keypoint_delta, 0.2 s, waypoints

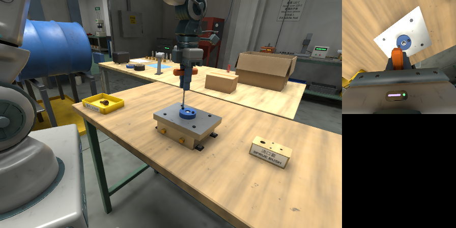R 53 166 540, 0 100 0, 39 0 -92, 17. Base. Camera 342, 2 46 89, 100 -4 0

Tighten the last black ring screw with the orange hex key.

R500502500525499482474499518 B500500500
